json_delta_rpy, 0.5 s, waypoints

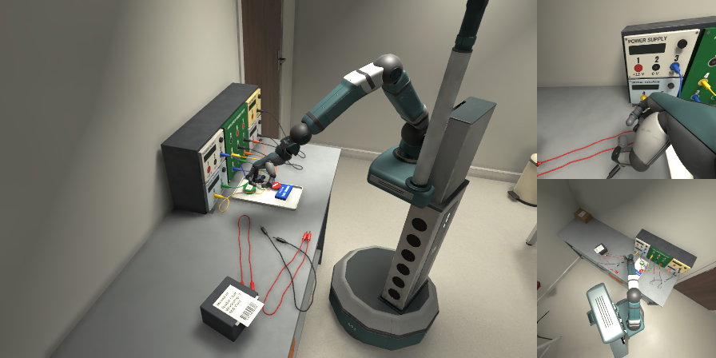R 300 635 163, -35 60 -72, 94 28 -21, 11, tips 17 28 107, 17 66 108, 7 44 75. Base. Camera -386 1242 857, 59 -56 -58, -69 -72 0

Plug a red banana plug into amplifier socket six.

{"arm": {"position": {"x": -120.0, "y": 134.0, "z": -62.0}, "rotation": {"roll": 4.4, "pitch": -7.3, "yaw": 16.0}, "thumb": {"thumb_x": 0.2, "thumb_y": 0.5, "thumb_z": -0.3}, "index": {"index_x": -0.2, "index_y": -0.3, "index_z": -0.6}, "middle": {"middle_x": 0.0, "middle_y": 0.0, "middle_z": 0.1}}}
